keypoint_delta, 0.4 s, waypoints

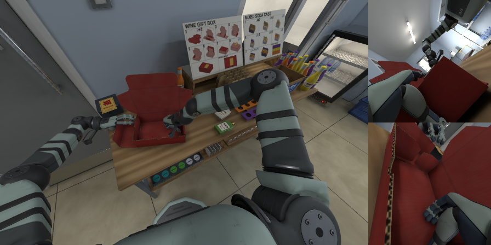R -79 554 392, -2 100 2, -74 -3 67, 52, tips -10 -21 93, 16 45 103, 4 42 103, -10 46 102. L -287 510 361, 69 72 9, -71 70 -8, 81, tips 12 31 89, 17 -105 96, 4 -110 91, -11 -111 88. Base. Camera 1367, 0 79 62, 100 0 0

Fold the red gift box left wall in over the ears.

R501513500506498496505503495t500499499i502497501m500503503r500501500 L519498504501499500500498500t500500500i501495495m500500500r500500501 B500500500
